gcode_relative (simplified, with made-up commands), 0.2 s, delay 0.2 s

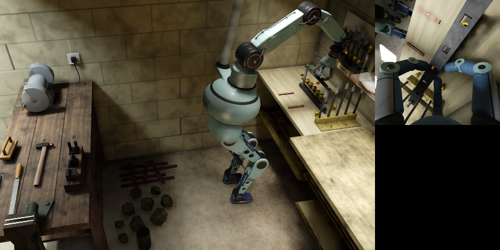R 469 68 850, -38 -2 -92, 92 -2 -38, 34, tips 0 -28 133, 20 13 132, -20 13 132. Base. Camera -709 -1613 1963, 16 77 -62, 98 -20 0

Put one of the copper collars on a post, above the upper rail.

G91 G1 X-0.7 Y1.0 Z6.2 A0.0 B0.0 C0.0 S49.6
M100 (index) -1.4 -0.4 0.1
